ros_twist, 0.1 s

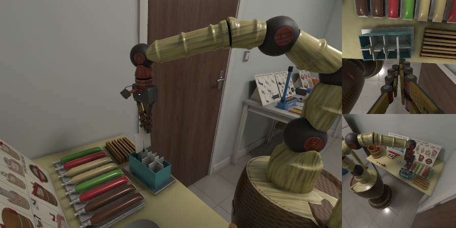R 591 3 199, -6 -8 -99, 84 -54 -1, 2. Base. Camera 392 662 540, 15 -92 -37, -98 -19 7

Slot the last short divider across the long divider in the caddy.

twist: {linear: {x: -0.004, y: 0.002, z: -0.014}, angular: {x: -0.02, y: -0.03, z: 0.00}}
gripper: {position: 0.000}
cmd_vel: {linear: {x: 0.000, y: 0.000}, angular: {z: 0.00}}
